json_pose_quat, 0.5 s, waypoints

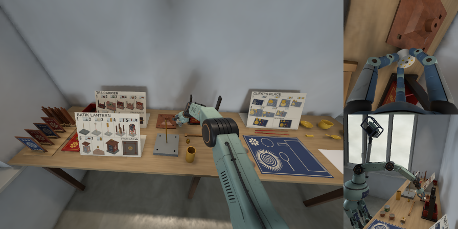R 750 187 863, 38 29 -88, 92 -11 36, 35, tips 0 -14 147, 28 14 153, -28 15 153. Base. Head 3 41. Camera 56 214 1551, 75 4 -66, 5 -100 0
{"arm": {"position": [0.750, 0.187, 0.863], "rotation": [0.025, 0.703, 0.667, 0.247], "gripper": 0.035, "thumb": [0.000, -0.014, 0.147], "index": [0.028, 0.014, 0.153], "middle": [-0.028, 0.015, 0.153]}, "base": [0.000, 0.000, 0.000], "head": [0.051, 0.720]}

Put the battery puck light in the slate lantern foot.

{"arm": {"position": [0.695, 0.210, 1.000], "rotation": [0.071, 0.668, 0.714, 0.197], "gripper": 0.020, "index": [0.020, 0.013, 0.152], "middle": [-0.020, 0.014, 0.152]}}
